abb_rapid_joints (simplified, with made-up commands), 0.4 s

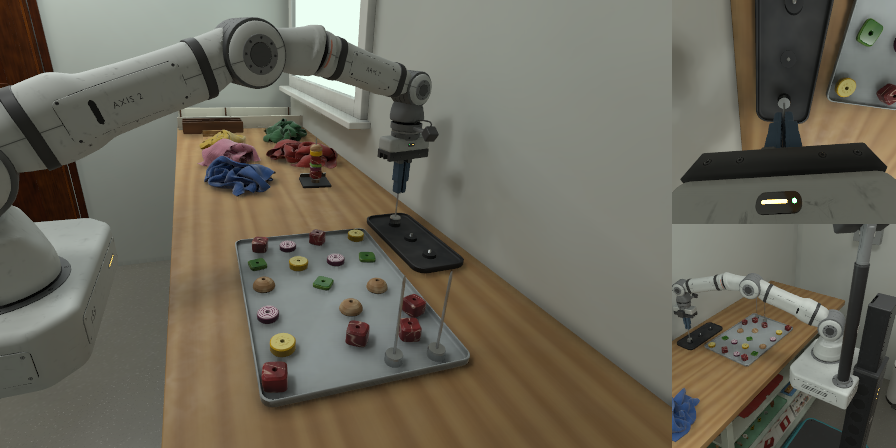R joints -16 65 41 0 75 -85, 777 206 106, 0 0 -100, -98 -19 0, 3. Torso joints 543. Base. Camera 334 -575 412, 31 85 -42, 94 -33 4
MoveAbsJ [-16.1,64.7,40.6,-0.2,74.6,-84.9], v10, fine, tool0;
g_MoveTo 3.4;
Set_torso [543.3];
Set_base [0.0,0.0,0.0];

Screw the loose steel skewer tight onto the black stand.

MoveAbsJ [-16.1,64.6,40.8,0.0,74.1,-33.3], v10, fine, tool0;
g_MoveTo 0.4;
